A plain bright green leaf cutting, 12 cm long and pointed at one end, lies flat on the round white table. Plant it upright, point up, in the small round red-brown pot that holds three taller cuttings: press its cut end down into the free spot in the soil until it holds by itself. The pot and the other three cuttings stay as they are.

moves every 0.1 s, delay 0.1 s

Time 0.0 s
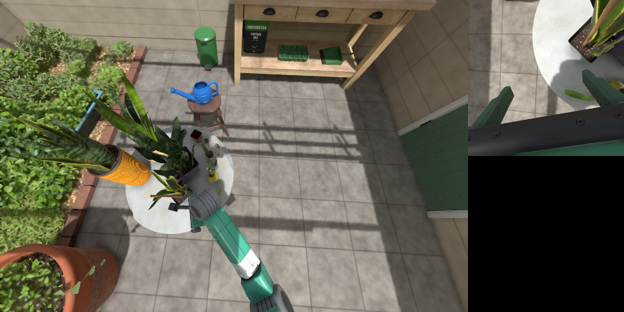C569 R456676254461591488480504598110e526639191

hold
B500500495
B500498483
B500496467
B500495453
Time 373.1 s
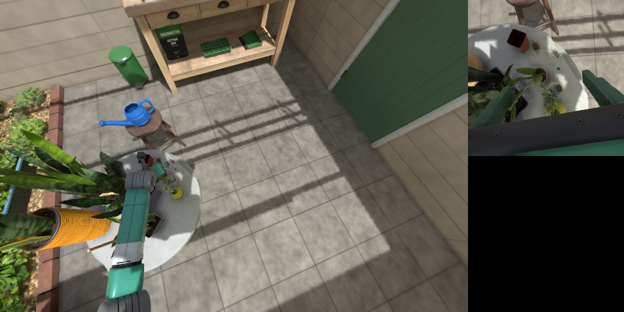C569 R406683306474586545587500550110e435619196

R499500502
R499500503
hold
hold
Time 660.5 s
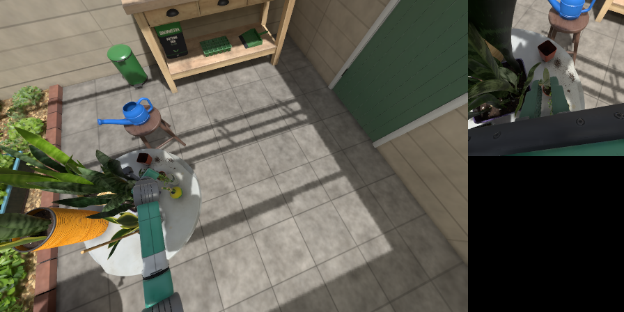C569 R396677299449570550556483581015e454633188

R499498501
R499498501499501499500
R499499501499501499500
hold
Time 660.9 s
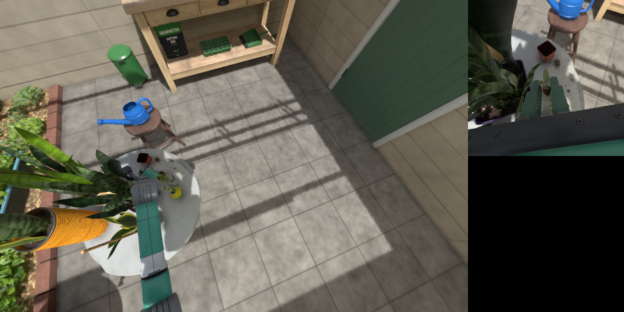C569 R396677300450570550557483580015e453632188

R500500500500501500500
hold
hold
hold
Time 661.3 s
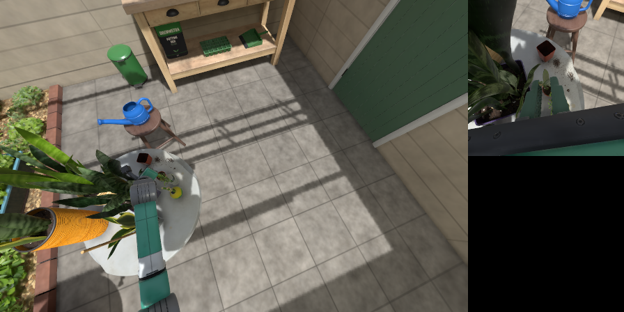C569 R396677300451571551558483580015e452632188

hold
hold
hold
R500501500
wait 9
R500501500e501504500
hold
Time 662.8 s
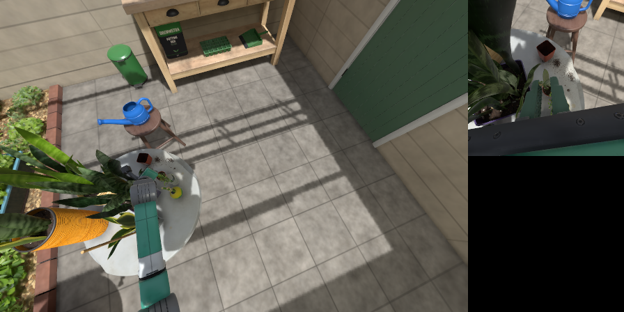C569 R396677300451571551558483580015e452632188

hold
hold
hold
hold
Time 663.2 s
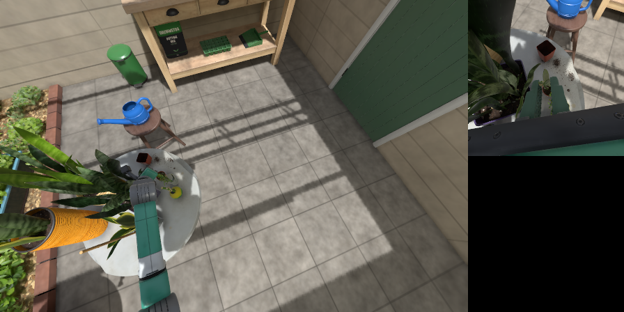C569 R396676300451571551558483580015e453632188

hold
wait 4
R500501500
hold
hold
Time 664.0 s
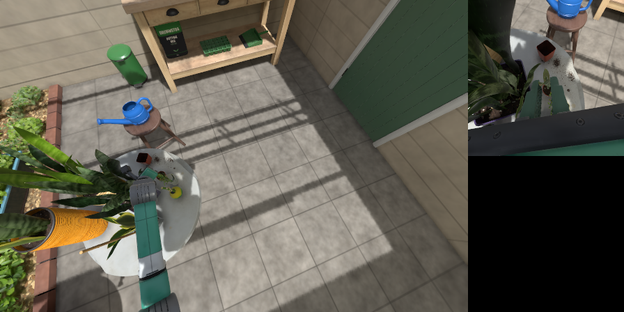C569 R396676300451571551558483580015e453632188

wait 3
R501500500
R501499500500500501500
R501499500
R502500500500500501500
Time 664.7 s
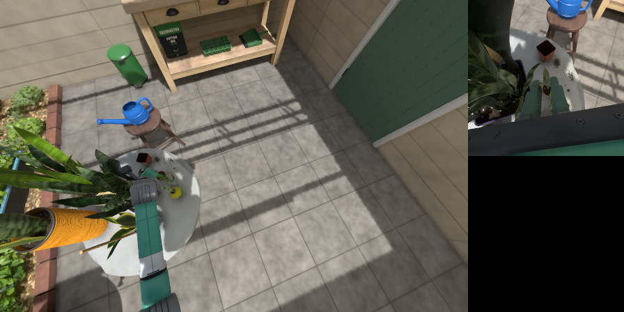C569 R396676300451571551558483580015e453632188

R502500501
R501499501500500501500
hold
R501499500
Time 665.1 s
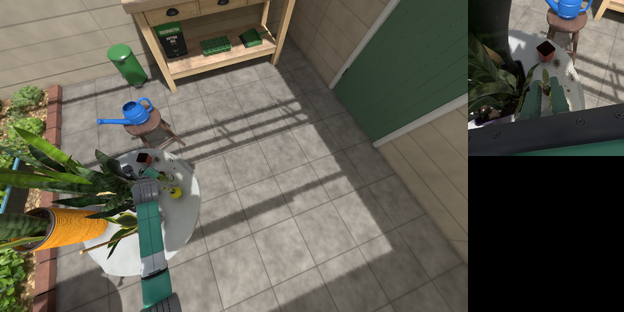C569 R397676300450570551558484580015e453632188

hold
hold
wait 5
R501499501499498501500
R501499502498496501500
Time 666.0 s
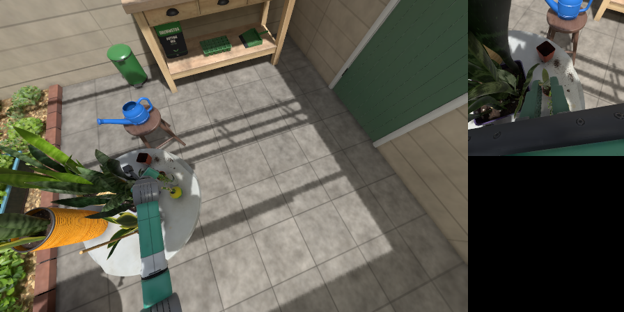C569 R397676300450570551558484580015e453633188

R502499505498494500500
R501499505498493499500
R500499505498493499500
R499499504498493499500
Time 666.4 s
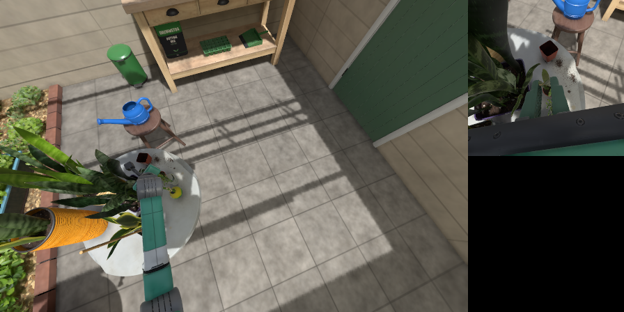C569 R398675302446571545552487584015e453632192

R499500505498493499500
R499500505498493499500
R500500504498494499500
R500499502499496499500
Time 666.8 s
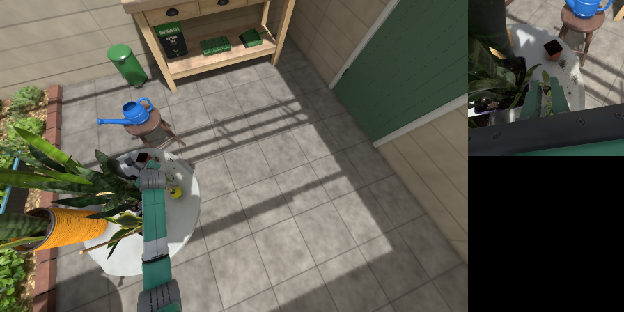C569 R397675304443573537543488590015e451631198

R500500501500498500509
hold
R500500500500500500500
hold
